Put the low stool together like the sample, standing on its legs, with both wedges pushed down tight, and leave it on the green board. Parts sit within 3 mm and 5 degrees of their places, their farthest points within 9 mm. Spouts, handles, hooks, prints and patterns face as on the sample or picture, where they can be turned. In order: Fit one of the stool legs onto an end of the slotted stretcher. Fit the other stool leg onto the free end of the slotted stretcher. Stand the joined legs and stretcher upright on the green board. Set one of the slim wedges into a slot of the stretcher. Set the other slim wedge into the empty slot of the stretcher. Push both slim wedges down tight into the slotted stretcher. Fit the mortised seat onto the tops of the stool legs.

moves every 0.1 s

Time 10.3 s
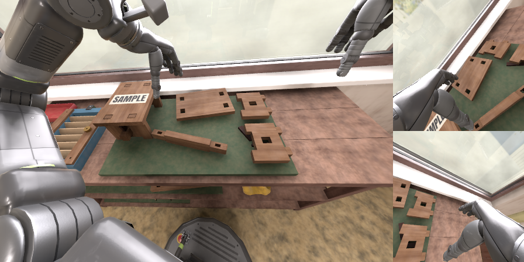C551 R571535323500600500542500591096t515488623i521606624m504606625r487607622l472604602e608518244 L475549334500600500458500409096t515512623i521394624m504394625r487393622l472396602e394536308

R500499499 L501499499
R500495498 L500495498e503501503
R500486496501500500500e498491499 L500486497501500500500e507502506
R499476496e496483497 L500477496e509498507
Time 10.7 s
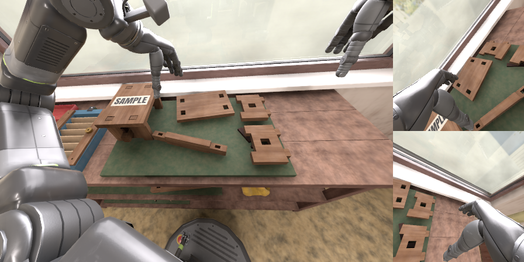C550 R572535324500600500543500591096t515488623i521606624m504606625r487607622l472604602e608520245 L476549336500600501458501409096t515512623i521394624m504394625r487393622l472396602e396540311

R499472497e494477496 L500473497e510493505
R500476498e494477497 L500475498e511492505
R502480500e495480497 L501479501e511494504
R503489502e497488499 L502488501e512500505
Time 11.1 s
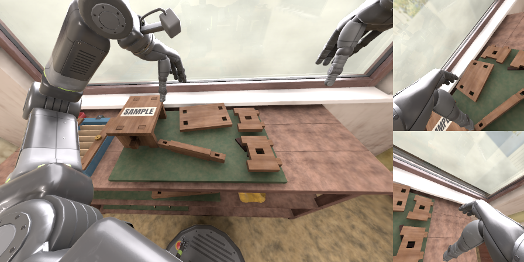C548 R575537329500600501543499590096t515488623i521606624m504606625r487607622l472604602e609522249 L479551341501600501457501410096t515512623i521394624m504394625r487393622l472396602e403548319

R502497502499500500500e498497501 L502496501499500500500e510507505
Le506507504
R500499499
hold
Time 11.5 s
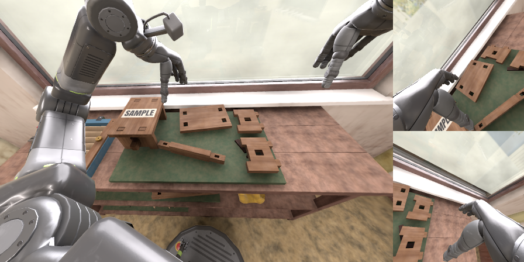C547 R576539331500600499543501590096t515488623i521606624m504606625r487607622l472604602e608523250 L479552342501600500457500410096t515512623i521394624m504394625r487393622l472396602e406551321

R500497497
hold
B501499506
B503496518
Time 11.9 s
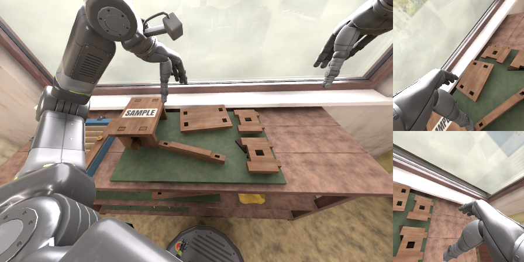C547 R576538330500600500543500590096t515488623i521606624m504606625r487607622l472604602e609523249 L480552342501600500457500410096t515512623i521394624m504394625r487393622l472396602e407551321

B505493535
B508491550
B510489561
L500499499 B511487568
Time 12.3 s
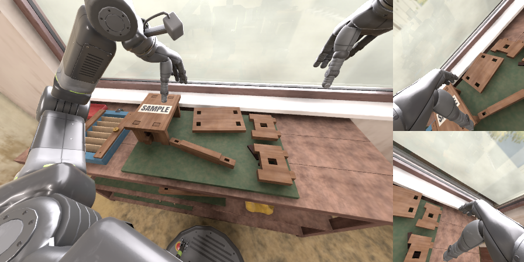C547 R576539331500600500543500590096t515488623i521606624m504606625r487607622l472604602e608523247 L480552343501600500457500410096t515512623i521394624m504394625r487393622l472396602e408551323

B511487570
B511487569
B509488561
B508490550
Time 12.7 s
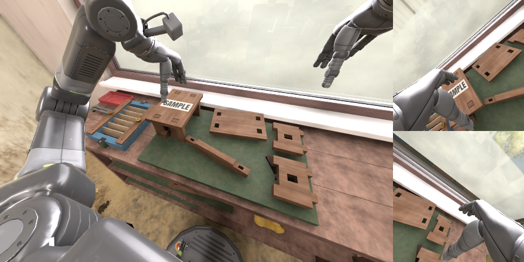C547 R576539330500600499543500590096t515488623i521606624m504606625r487607622l472604602e608523248 L479552342501600500457500410096t515512623i521394624m504394625r487393622l472396602e407551322

B506494534
B503497518
hold
hold
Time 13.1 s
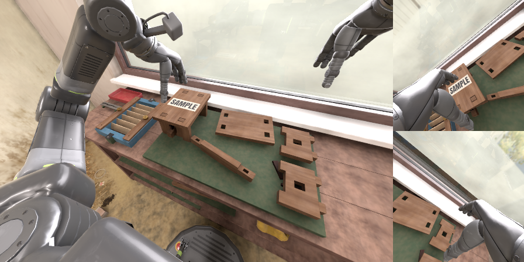C547 R576539330500600499543500590096t515488623i521606624m504606625r487607622l472604602e608523250 L479552342501600500457500410096t515512623i521394624m504394625r487393622l472396602e406551320

hold
hold
hold
hold
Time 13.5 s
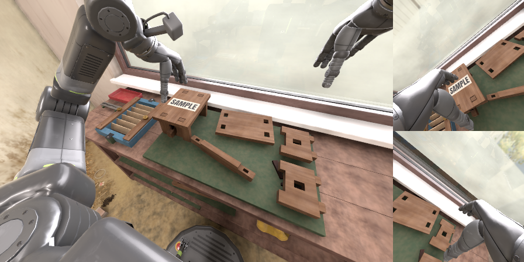C547 R576539330500600500543500590096t515488623i521606624m504606625r487607622l472604602e608523250 L479552342501600500457500410096t515512623i521394624m504394625r487393622l472396602e406551321

Rt500496499i500505498m500502499r500501500
Rt500488495i500514493m500509495r500506497l500502498
Rt499482489i500518489m500513491r500514492l499509494
Rt499481486i500515488m500520485r500516489l499513490
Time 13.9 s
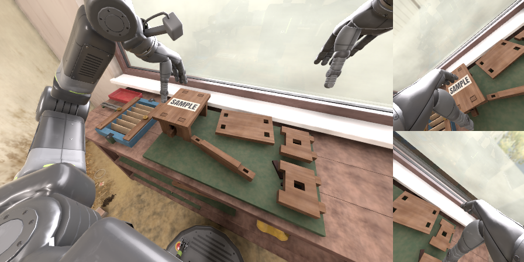C547 R576539330500600500543500590096t514473616i521619618m504617619r487616616l472608600e608523250 L479552342501600500457500410096t515512623i521394624m504394625r487393622l472396602e406551321

Rt504486488i500514488r500516487l497519483
Rt501493493i500508491m500510492
Rr500507494l499507492
Ri500502498l500503496
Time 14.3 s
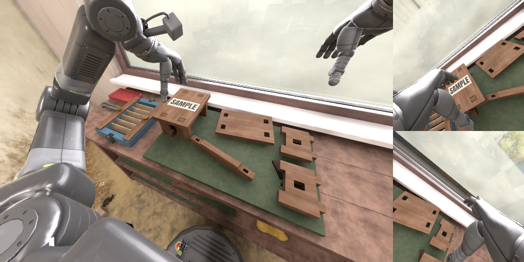C547 R576539330500600500543500590096t515463606i521630607m504630608r487630605l470623586e608523250 L479552342501600500457500410096t515512623i521394624m504394625r487393622l472396602e406551321

hold
Lr500503501
Li501500500m501500500r500525500l501510505
Li502500500m502500500r501555484l504540505
Li502500500r502558458l507562483
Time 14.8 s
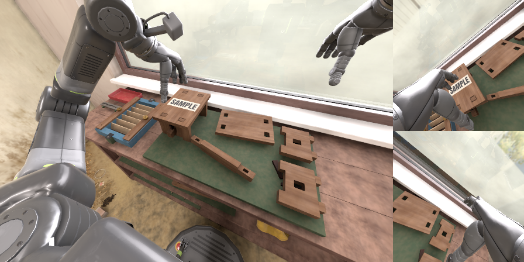C547 R576539330500600500543500590096t515463606i521630607m504630608r487631605l470623585e608523250 L479552342501600500457500410096t515512623i522395624m505394625r488423620l473411609e406551321

Lr502537446l506551456
Lr501512463l503523457
Lr501501485l500502474
Lr501500496l500500494
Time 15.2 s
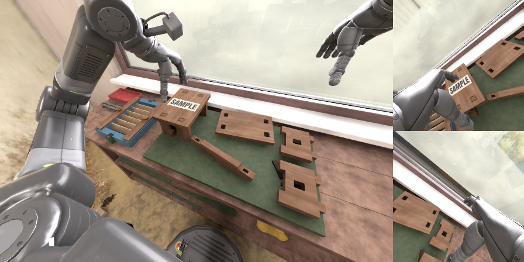C547 R576539330500600500543500590096t515463606i521630607m504630608r487631605l470624585e608523250 L479552342501600500457500410096t515512623i523394624m506394625r490460568l479461564e406551321

Rt500503503i500495504m500497503r500496503l501496504 Lt500497501i501506501m500503500r500500498l500500496
R502500497501501503500t500505505i500494505m500495505r500495504 Lt500491501i501512501m500509500r500500499
R504502497502501506500i500494505r500495504l501497503 Lt500489501i500514501m500512500
R508506495503502512500t500504503m500496503r500496503 Lt500489500i500512500m500512500
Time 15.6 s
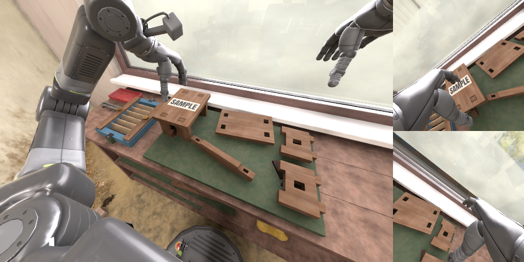C547 R576539330496600501544501590096t515467610i521624612m504626612r487626608l472618592e610524249 L479552342501600500457500410085t515504624i524406626m506402625r490460566l478461560e406551321

R511508494504503516500t500501501i500499501m500499500r500498502 Lt500488500i500504500m500512500
R514510494505504519500t500506503i500495502m500497501 Lt500494500i500504500m500505500
R513511494505504520500t500501500i500499500m500499501 Lt500494500i500503500m500505500
R513511494504504520500t500504502i500497502m500499501 Lt500494500m500502500
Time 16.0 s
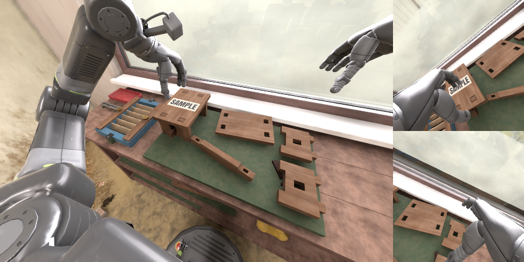C547 R580543329472596508547507588096t515472613i521620614m504623614r487624610l472617592e617533242 L479552342501600500457500410066t515494624i524413626m506412625r490460566l478461560e406551321

R513511493503503520500t500509505i500495503m500497501 Lt500482499i499508500m500508499r500500497l501499498
R513512493503503520500t500516508i500491504m500495501 Lt500495500i500502500m500503500r500500499l501500500
R513514493502503520500t500496498i500504498m500501500 Lt500505500i500499500m501499500r500500501
R512514494502503521500 Ll500500501
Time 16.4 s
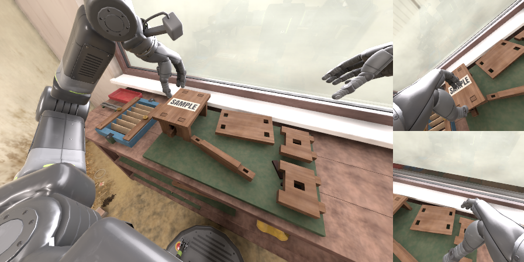C547 R584548327447584513548517586096t515481618i521616617m504620615r487624610l472617592e624543234 L479552342501600500457500410054t515486624i523417626m506417625r490460565l479461559e406551321

R511514494501503521500 Lt500506500m500498500
R511515494501503520500
R511515495501502520500
R510514495501502521500
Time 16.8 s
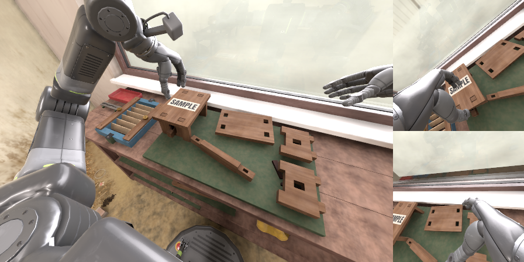C547 R588554325426565517544529585096t515471613i521623613m504623614r487624610l472617592e627552226 L479552342501600500457500410062t515491624i524415626m506415625r490460566l479461560e406551321

R509514496501503521500
R509513497502504520500
R508513497502504520500
R507512498502505520500
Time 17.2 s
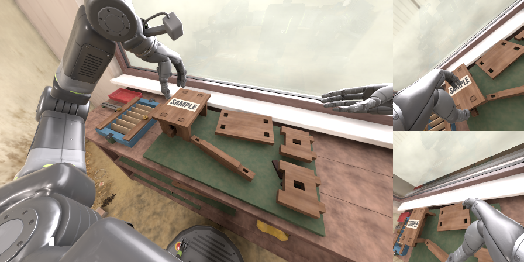C547 R591559324411540522538539584096t515471613i521623613m504623614r487624610l472617592e628561220 L479552342501600500457500410062t515491624i524415626m506415625r490460566l479461560e406551321

R507511499502505520500
R506510499502506520500
R506510499501507520500
R505509500501508519500
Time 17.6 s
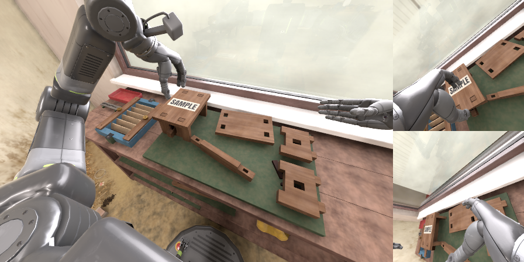C547 R593562324406513530533547582096t515471613i521623613m504623614r487624610l472617592e628569213 L479552343501600500457500410062t515491624i524415626m506415625r490460566l479461560e406551321

R505509500501508518500e499511486
R504509500501509518500
R503509500500510518500
R502510501499510519500
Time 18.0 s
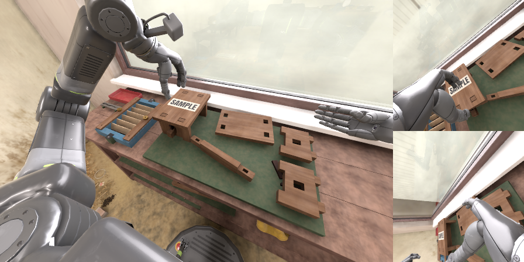C547 R596566325410489542530555578096t515471613i521623613m504623614r487624610l472617592e628574208 L479552343501600500457500410062t515491624i524415626m506415625r490460566l479461560e406551321

R501509501499509518500
R500509501499509518500
R500509501498510518500
R499510500498510519500
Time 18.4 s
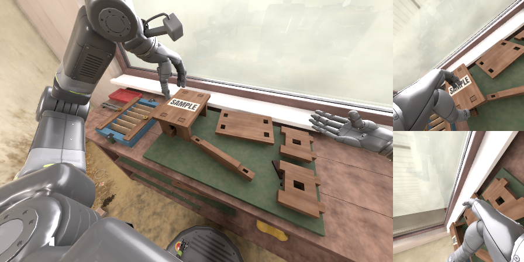C547 R597569327423468554525563573096t515470613i521623613m504623614r487624610l472618592e627578204 L479552343500600500457500410062t515491624i524415626m506415625r490460566l479461560e406551321

R498509500498510518500
R497509500497509518500
R497508500497509518500
R497508500497509519500
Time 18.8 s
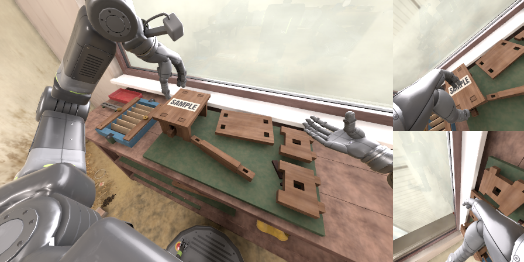C547 R597573328441452565517571568096t515470613i521623613m504623614r487624610l472618592e626581201 L480552343500600500457500410062t515491624i524415626m506415625r490460566l479461560e406551321

R497508500497509518500
R497508500497509518500
R498506500497509518500
R498505501497509519500
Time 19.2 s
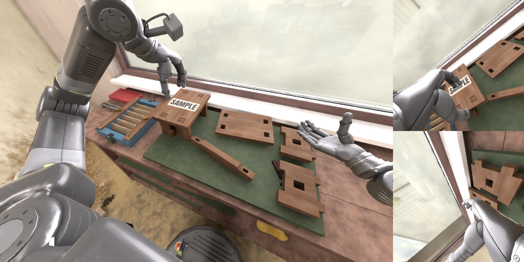C547 R597576328464442573506577563096t515470613i521623613m504623614r487624610l472618592e625582201 L480552343500600500457500410062t515491624i524415626m506415625r490460566l479461560e406551321

R499504501497509517500
R498503500498505510500
R499500499499502503500
hold
